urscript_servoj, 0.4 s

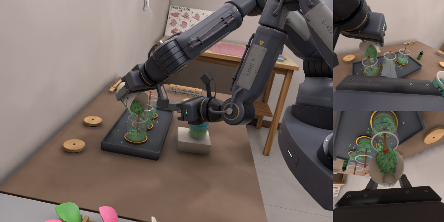R joints -32 69 -3 64 -71 63 -71, 655 -15 139, 56 -47 -69, 64 77 0, 51. L joints -45 66 -34 121 -8 -70 14, 530 -13 127, 84 -48 -27, -50 -87 -1, 0. Torso joints 556. Base. Camera 454 824 462, 9 -92 -39, -98 -14 12
servoj([-0.5513, 1.2053, -0.0463, 1.1193, -1.2402, 1.0956, -1.2404]) # right
rq_move(137) # right
servoj([-0.7784, 1.1574, -0.5989, 2.1191, -0.1416, -1.2137, 0.2458]) # left
rq_move(255) # left
set_torso([0.556])
set_base([0.000, 0.000, 0.0000])

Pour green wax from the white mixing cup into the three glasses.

servoj([-0.5007, 1.1967, -0.0012, 1.0804, -1.1779, 1.0893, -1.3279]) # right
rq_move(148) # right
set_base([0.000, 0.000, 0.0001])
